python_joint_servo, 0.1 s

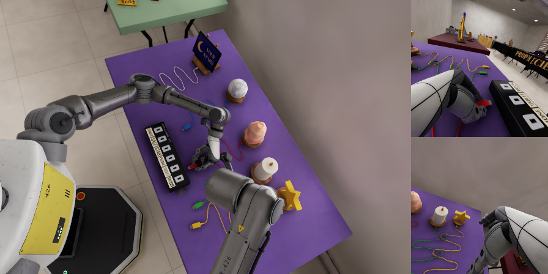R joints 105 37 -67 77 -106 87 -119, 674 25 334, 0 0 -100, 100 0 0, 104, tips 9 -10 133, 25 112 135, 7 113 135, -11 113 131. L joints 37 52 -29 89 119 -86 -15, 539 234 15, -66 -36 -66, -47 88 -1, 4, tips 16 -37 134, 17 -65 136, 7 -48 68, -11 -46 61. Torso joints 595. Camera 459 -104 1030, 11 42 -90, 99 0 12
right.servo_j([1.836, 0.650, -1.176, 1.337, -1.851, 1.524, -2.070])
right.gripper.move(0.104)
right.move_thumb(0.009, -0.010, 0.133)
right.move_index(0.025, 0.112, 0.135)
right.move_middle(0.007, 0.113, 0.135)
right.move_ring(-0.011, 0.113, 0.131)
left.servo_j([0.647, 0.905, -0.513, 1.546, 2.075, -1.495, -0.262])
left.gripper.move(0.004)
left.move_thumb(0.016, -0.037, 0.134)
left.move_index(0.017, -0.065, 0.136)
left.move_middle(0.007, -0.048, 0.068)
left.move_ring(-0.011, -0.046, 0.061)
torso.move(0.595)

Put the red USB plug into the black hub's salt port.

left.servo_j([0.660, 0.916, -0.500, 1.554, 2.092, -1.510, -0.252])
left.gripper.move(0.000)
left.move_thumb(0.019, -0.068, 0.120)
left.move_index(0.023, -0.034, 0.121)
left.move_middle(0.007, -0.048, 0.069)
